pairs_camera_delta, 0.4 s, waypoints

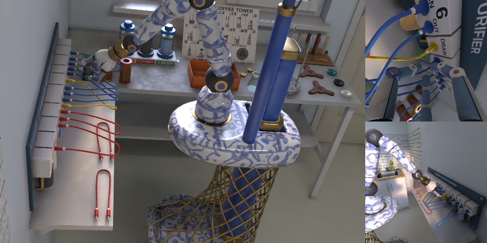R -384 -195 1908, -79 41 47, -37 -91 17, 22, tips 0 -19 146, 16 10 147, -17 10 146. Base. Camera 1253, 14 -79 -59

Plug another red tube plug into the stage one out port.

position x=+38 y=+102 z=-127 rotation rx=+7.0 ry=-2.2 rz=-17.4 grip=+1 index index_x=+0 index_y=+0 index_z=+0 middle middle_x=+0 middle_y=+0 middle_z=+0 | base forward=+0 left=+0 turn_left=+0.0
